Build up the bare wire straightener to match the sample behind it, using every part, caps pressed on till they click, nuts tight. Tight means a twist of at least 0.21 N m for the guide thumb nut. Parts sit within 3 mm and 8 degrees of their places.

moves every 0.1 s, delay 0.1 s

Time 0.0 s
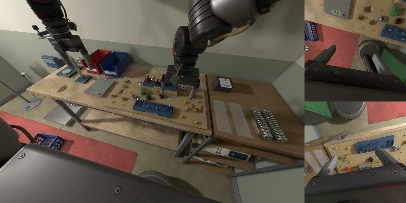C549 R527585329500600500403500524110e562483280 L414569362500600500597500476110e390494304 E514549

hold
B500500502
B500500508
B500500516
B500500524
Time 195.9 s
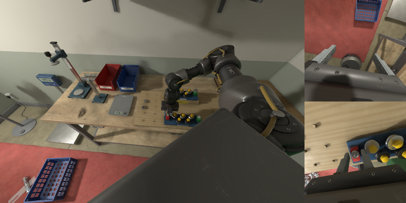C551 R527665349500600500600500491034e576568366 L283629220498600501509499600110e345544211 E468552

R499491502
R497480503
R486470509
R473471515500500500510
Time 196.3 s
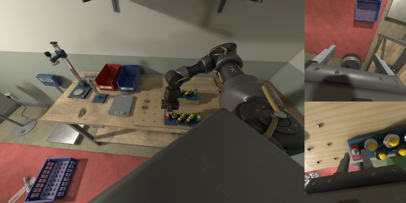C551 R526658350500600500600500490034e576564366 L283629220498600501509499600110e345544211 E468552

R460481521
R453496525e463491508
R450509526e460497507
R450515527e459502505
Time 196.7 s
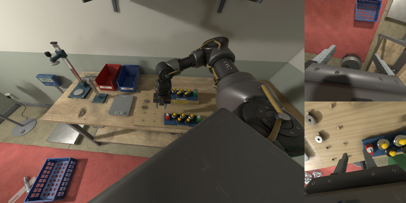C551 R509654358500600500600500490044e561561370 L283629220498600501509499600110e345544211 E468552

R452519526e461504503
R452520525e461507501
R452521525 Le502484478
R455521524
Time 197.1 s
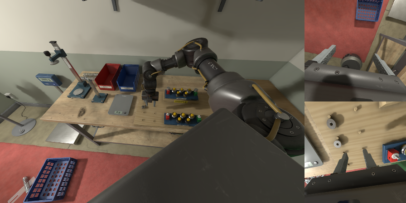C551 R491660368500600500600500490044e542564370 L284628219499600501509500600110e345543211 E468552

R464521520
R475521514
R486513509
R495507504
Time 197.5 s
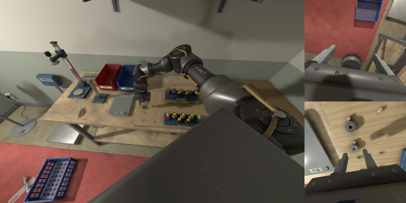C551 R481666373500600500600500491044e532568368 L284629219499600501509499600110e345543211 E468552

hold
hold
hold
R499511502
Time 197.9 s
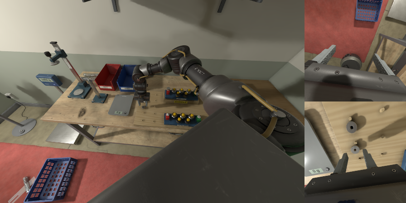C551 R481667373499600500600501491044e530569368 L283629219499600501509499600110e345543211 E468552

R499519502
R500523502
R499520502
R499516502
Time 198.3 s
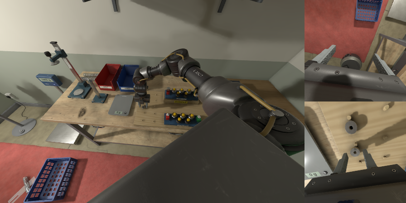C551 R481672373500600500600500491044e529573367 L283629219499600501509499600110e345543211 E468552

R499513502
hold
hold
hold
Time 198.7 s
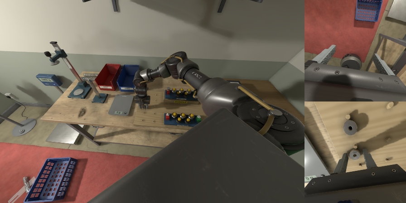C551 R481676373499600500600501491044e529575367 L283629219499600501509499600110e345543211 E468552

R499503502500500499474
hold
hold
hold
hold
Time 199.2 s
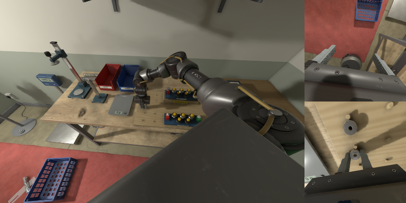C551 R481676373500600501600500491029e528575366 L283629219499600501509499600110e345543211 E468552

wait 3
R499490502
R502477500499499500500
R515466494499490500500
R531466486499480500500
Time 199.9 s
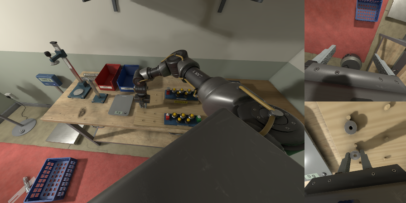C551 R482670372500600500600500492029e532570368 L283629219499600501509499600110e345543211 E468552

R543471480500471500500
R550479476500467500500
R554487474499464499500
R554491474499464499500e558482498
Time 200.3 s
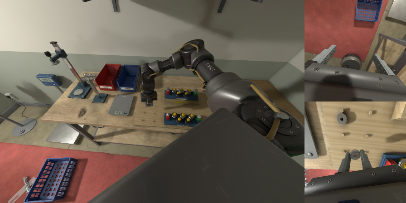C551 R498659364499600501596500529029e551562371 L283629219499600501509499600110e345543211 E468552

R554494474499464499500e558484495
R553496474499465500500
R548500476499469500500
R540504480499475500500
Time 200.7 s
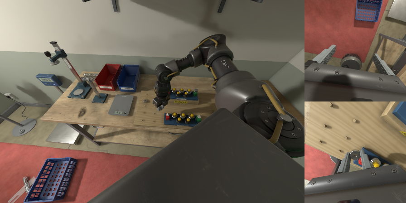C551 R516656355500600501575500566029e566558369 L283629219499600501509499600110e345543211 E468552

R524508489500485499500
R510508497
hold
R498503502
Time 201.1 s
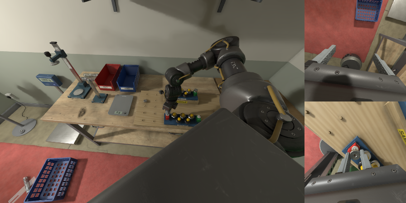C551 R527657349500600500558500582029e575560367 L283629219498600501509499600110e344543211 E468552

hold
hold
hold
hold
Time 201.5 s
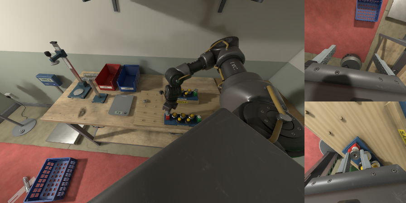C551 R527657349500600500558500581029e576560367 L283629219499600501509499600110e345543211 E468552

R499503502
R500504502
R501505501
R501506501
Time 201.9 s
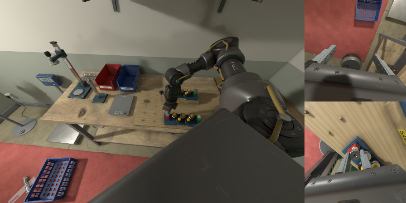C551 R527658349500600500558500581029e576560367 L283629219499600501509499600110e345543211 E468552

R500507501
R500508502
R500509502
R500509501
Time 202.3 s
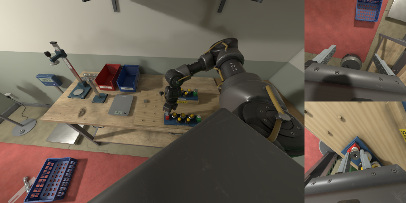C551 R528660349500600501558500581029e575561367 L283629219499600501509499600110e345543211 E468552

R499507501
R500505501
R500504501
hold
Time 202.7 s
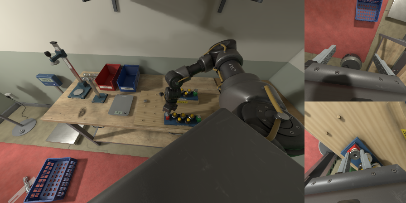C551 R528662349500600501558500581029e575563367 L283629219499600501509499600110e345543211 E468552

hold
R500504501499523500500
R500504501499546500500e509497498
R500504501499560500500e508499497
R500504501499562500500e508499497
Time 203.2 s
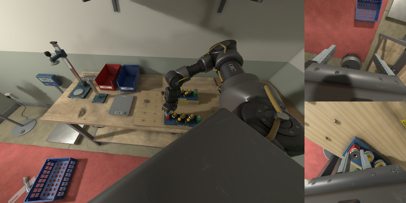C551 R528662349500600500584500555029e575563367 L283629219499600501509499600110e345543211 E468552

R500504501499563500500e510500497
R500504501499563500500e509500497
R500504502500563500500e508501497
R500504502500563500500e508501497
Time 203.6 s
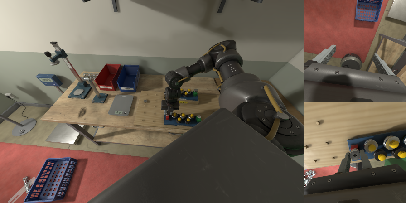C551 R527662349500600500597500476029e575564367 L283629219499600501509499600110e345543211 E468552

R500504502500563500500e510499498
R500504502500563500500
R501504502500562500500
R501504502500563500500
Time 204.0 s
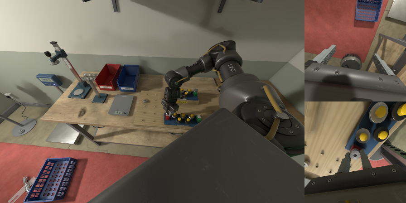C551 R527662349500600500548500412029e576564367 L283629219499600501509499600110e345543211 E468552

R501504502500563500500e510500497
R501504501500563500500e510500497
R501504501500563500500e510500497
R501504501500563500500e510500497
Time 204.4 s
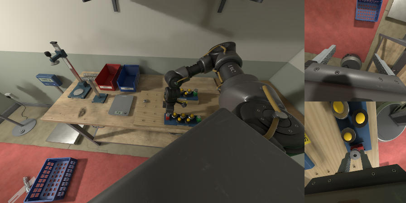C551 R527662349500600500468500405029e576565366 L283629219499600501509499600110e345543211 E468552

R501504501500563500500e510500497
R501504501500559500500e510500497
R501504501500540500500e510500497
R501504501499519500500e509498497
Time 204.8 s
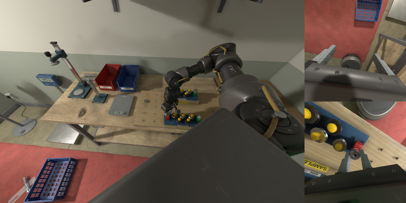C551 R527662350500600501410500456029e576566366 L283629219499600501509499600110e345543211 E468552

hold
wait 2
R499502502500500500500
hold
hold
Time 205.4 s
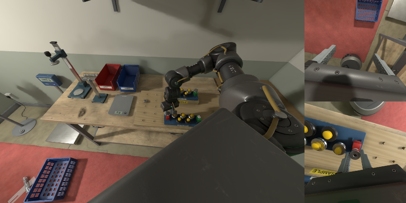C551 R527662350500600500407500464029e576565366 L283629219499600501509499600110e345543211 E468552

hold
R500503501500477500510
R501504500500454500508
R501504500500440500500
R500503501500438500500e506494498
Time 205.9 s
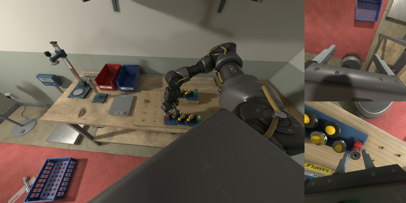C551 R528662349500600500427500432039e577566366 L283629219499600501509499600110e345543211 E468552

R500502502500437499500
R499502502500437499500
R499502502500438499500
R499502502500438500500
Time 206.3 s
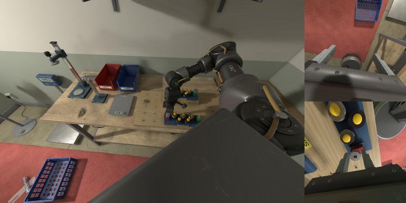C551 R528662349500600500491500400037e576565366 L283629219499600501509499600110e345543211 E468552

R500502502500438500500e508494498
R500502501500437500500
R500502501500438500500
R499502501500438500500
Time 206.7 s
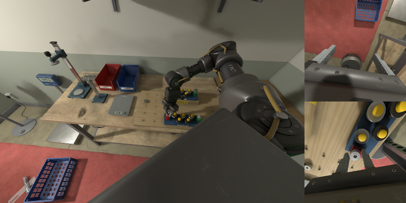C551 R527662349500600500567500426037e576564366 L283629219499600501509499600110e345543211 E468552

R500502502500438500500e507493498
R500502502500438499500
R500502502500437499500
R499502501500438500500
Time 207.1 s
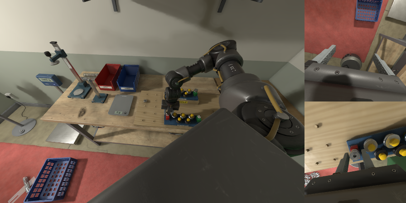C551 R528662349500600500599500510037e575563367 L283629219499600501509499600110e345543211 E468552

R499503501500438500500
R499502502500437500500e507496498
R499502502500437500500
R499502502500438500500e508493499
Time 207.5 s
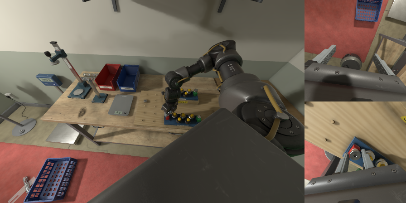C551 R528662349500600500567500574037e575563367 L283629219499600501509499600110e345543211 E468552

R500503501500438500500
R500502502500437500500
R500502502500437500500e508494498
R500502502500438500500
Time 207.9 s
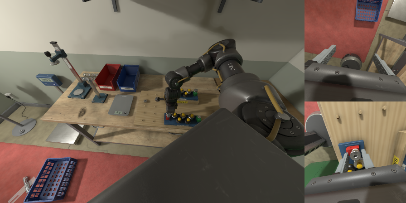C551 R528662349500600500481500598037e575562367 L283629219499600501509499600110e345543211 E468552

R499502501500437499500
R499502501500438499500
R499502501500438500500e507495498
R500502502500442500481
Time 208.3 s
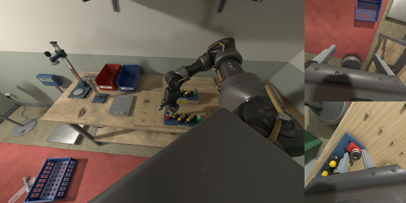C551 R527662349500600500415500552037e574561367 L283629219499600501509499600110e345543211 E468552

R500502502500461500500
R500502501500487499500
R500502501499520499500
R500502502499544500500
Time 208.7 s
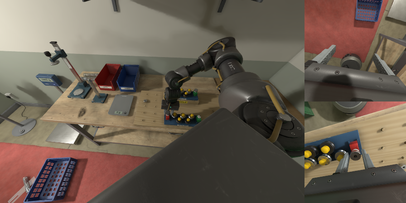C551 R527662349500600500401500511037e574561367 L283629219499600501509499600110e345543211 E468552

R500503502500557500500e509499497
R499502502500561500500
R501502501500562500500
R500502501500563500500e510498498
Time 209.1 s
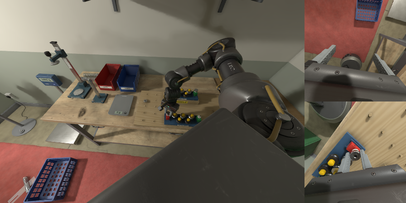C551 R528662349500600500436500577029e575562367 L283629219499600501509499600110e345543211 E468552

R501502501500563500500
R501502501500563500500
R501502501500563500500
R501502501499562499500e509498498
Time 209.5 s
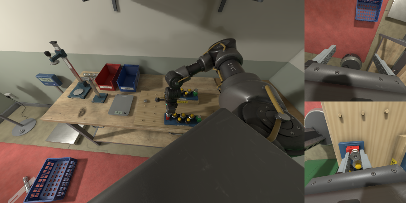C551 R528662349499600500515500599029e575563367 L283629219499600501509499600110e345543211 E468552

R501502501499562500500
R501502501499562500500
R501502501499563500500e509499496
R501502501499563500500
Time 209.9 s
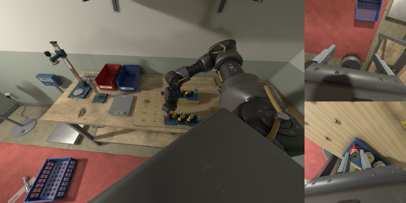C551 R528662349500600500577500564029e576563367 L283629219499600501509499600110e345543211 E468552

R500503501499563500500
R500502500500563500500e510499498
R500502500500562500500
R500502500499562500500
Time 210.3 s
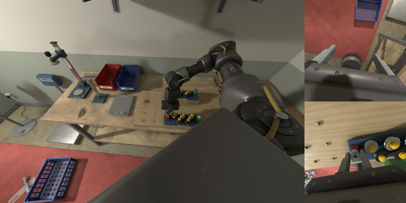C551 R527662349500600500599500486029e576564366 L283629219499600501509499600110e345543211 E468552

R500502500499562500500e510499497
R500502501500563500500
R500502501500563500500
R500502501500563500500e509500497
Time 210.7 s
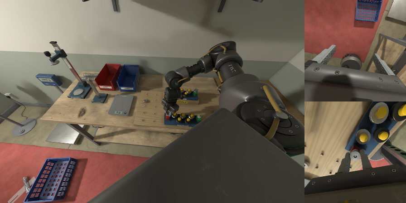C551 R528662349500600500547500412029e576565366 L283629219499600501509499600110e345543211 E468552

R500502501500563500500
R500502501500563500500e510497498
R500502501500563500500
R500502501500563500500
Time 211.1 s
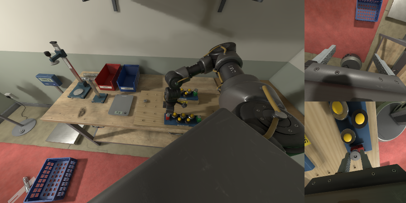C551 R528662349500600500466500406029e576565366 L283629219499600501509499600110e345543211 E468552

R500502501500562500500e510500497
R500502501500559500500
R500502501500540500500
hold
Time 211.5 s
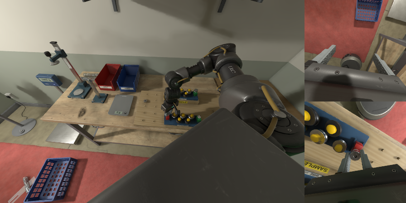C551 R528663349500600500413500451029e576566366 L283629219499600501509499600110e345543211 E468552

hold
hold
R500502502500477500510e508495498
R500502502500453500508
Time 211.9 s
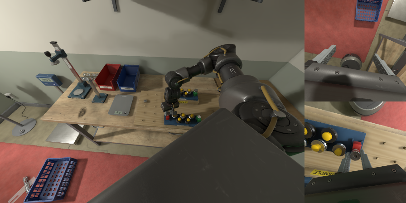C551 R528663349500600500407500464029e577566366 L283629219499600501509499600110e345543211 E468552

R500502502500438500500e506494498
R500502501500437500500
R499502502500437500500
R499502502500437500500e508495498
